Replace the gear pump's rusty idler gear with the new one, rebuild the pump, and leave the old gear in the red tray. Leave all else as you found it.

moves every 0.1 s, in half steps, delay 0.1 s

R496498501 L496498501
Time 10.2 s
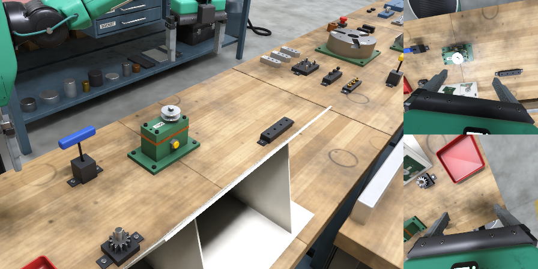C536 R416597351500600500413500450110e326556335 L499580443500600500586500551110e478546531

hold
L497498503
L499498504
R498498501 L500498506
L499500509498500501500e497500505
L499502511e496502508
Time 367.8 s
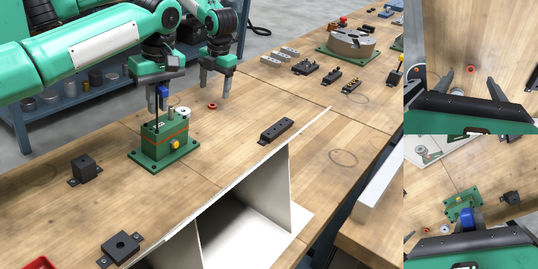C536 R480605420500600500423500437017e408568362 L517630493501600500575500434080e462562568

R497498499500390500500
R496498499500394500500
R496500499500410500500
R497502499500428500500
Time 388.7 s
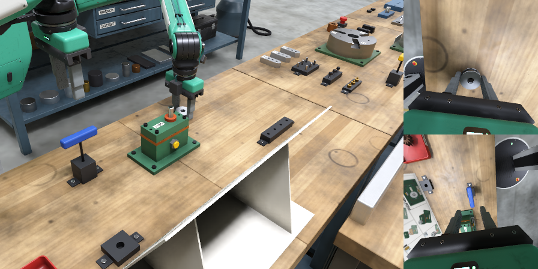C536 R439587404503600502425501566045e381554333 L494643478501600500575499434047e465562563

L498428492
L498418473e502466479
L500422448e512458452
L500428422e521460428
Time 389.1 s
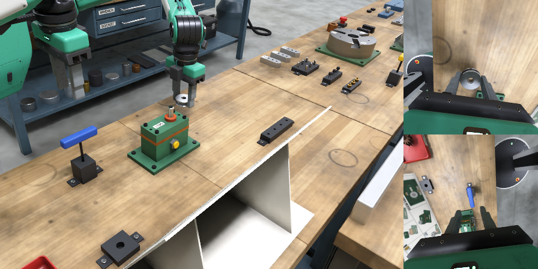C536 R439587404503600502425501566045e381554333 L494630475501600500575499434047e464558562

L503434411e522464417
L500438408e519466414
L498440408e516466411
L486450410e512472412
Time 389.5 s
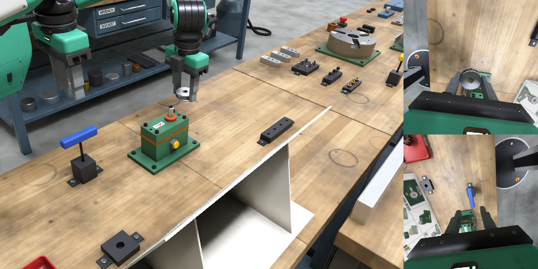C536 R439587404503600502425501566045e381554333 L495616458501600500575500434047e468549547

L470468413e508478420
L462484426e506486433
L463494451e504492455
L475498474
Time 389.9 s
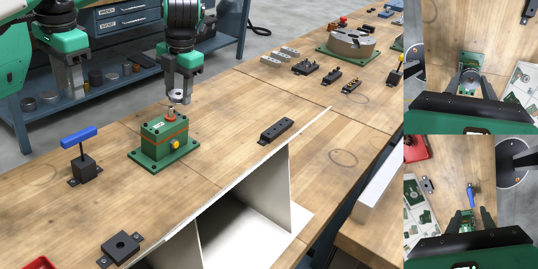C536 R439587404503600502425501566045e381553333 L490609440501600500575499434047e470544530

L488498489
hold
hold
hold
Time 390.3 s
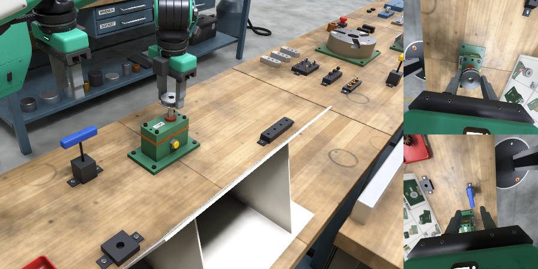C536 R439587404503600502425501566045e381553333 L487609436501600500575499434047e470543527

hold
hold
L497498503
hold
hold
L498498501
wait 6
L498508501
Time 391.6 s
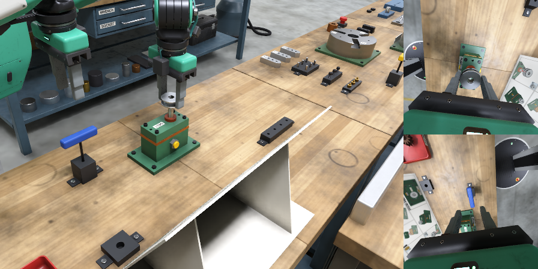C536 R439587404503600502425501566045e381553333 L487609436501600500575499434047e470543528

L498518501
L498522501
L497520499
L496520499
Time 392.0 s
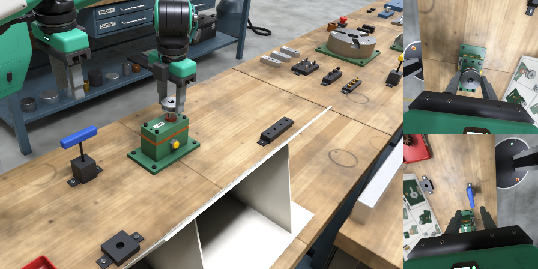C536 R439587404503600502425501566045e381553333 L487613436501600500575499434047e470545528

L496520501
L498520501
L498518501
L498510501
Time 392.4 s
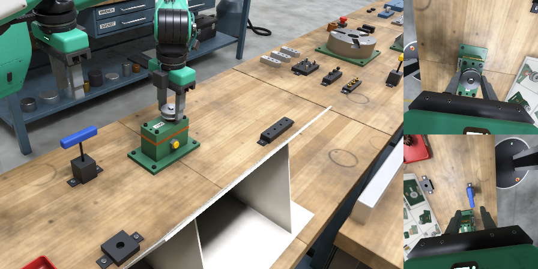C536 R439587404503600502425501566045e381553333 L487617436501600500575499434047e471547527

Le499498496
hold
L498502501500500500500
L498502501500500500523
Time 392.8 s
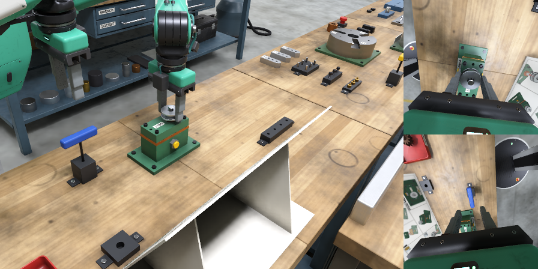C536 R439587404503600502425501566045e381554333 L487618436501600500575499434047e471547527

hold
hold
hold
L498494501
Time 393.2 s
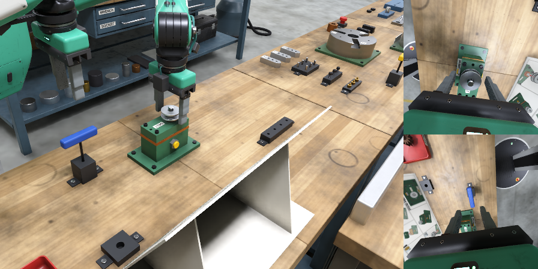C536 R439587404503600502425501566045e381554333 L487619436501600500575499434070e471547527

L498482501
L498466501
L499446503
L500434513e489476512
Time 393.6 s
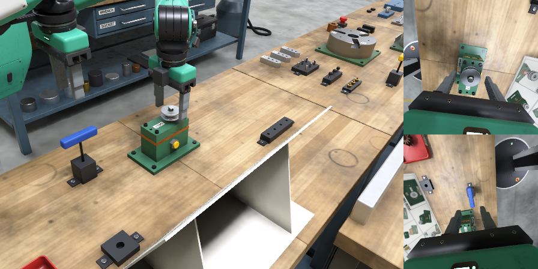C536 R439587404503600502425501566045e381554333 L487614436501600500575499434070e471546528

L502440539e486480536
L507456569e486492561
L513470586e484502576
L515478592e483508579
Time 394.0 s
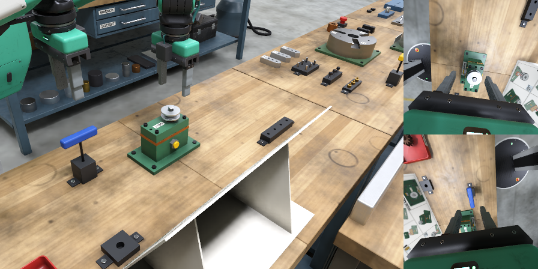C536 R439587404503600502425501566045e381554333 L489603447501600499575499434070e468542536

L513482593e481514579
L512482591e478516576
L511482587e478516570
L510484579e480518561
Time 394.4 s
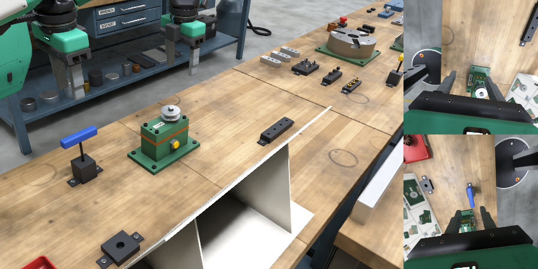C536 R439587404503600502425501566045e381554333 L492599466501600499575499434070e463544553

L506486557e484512543
L503492537e489508525
L501494516
hold
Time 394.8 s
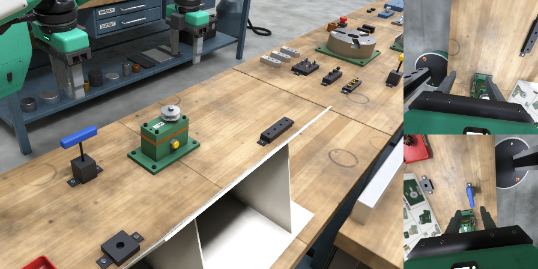C536 R439587404503600502425501566045e381554333 L494597478501600499575499434070e459547564

hold
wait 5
L495498497
hold
hold
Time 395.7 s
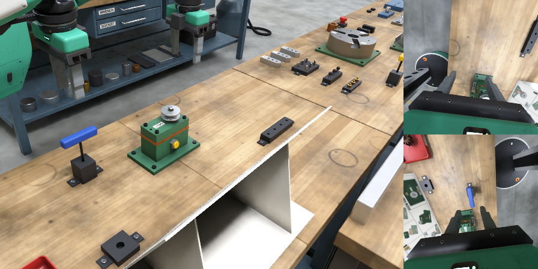C536 R439587404503600502425501566045e381554333 L494597478501600500575499434070e459547564

hold
hold
hold
hold
